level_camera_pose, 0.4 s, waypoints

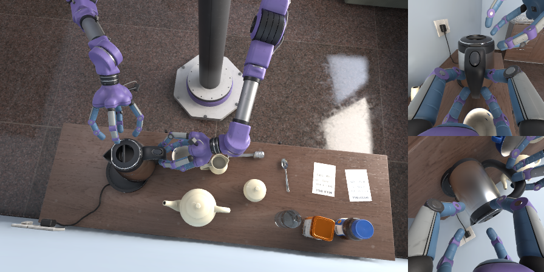R -295 1018 317, 5 64 -77, 13 -76 -63, 79, tips 0 -47 179, 57 0 179, 0 52 178, -56 0 179. L -133 1085 256, -95 30 -10, -28 -67 68, 48, tips 0 36 179, 37 -5 179, 2 -31 178, -28 1 177. Camera 1232, 1 96 29, 100 -1 0
R426755329505564423513424437079t500500500i500500500m500500500r500500500 L467771314405530490472433568048t500500500i500500500m500500500r500500500

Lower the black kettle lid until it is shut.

R428753339505565424513424436089t500494499i498500500m500503501r502500500 L467771314405531490471433569103t500532499i532505498m498466500r464499501
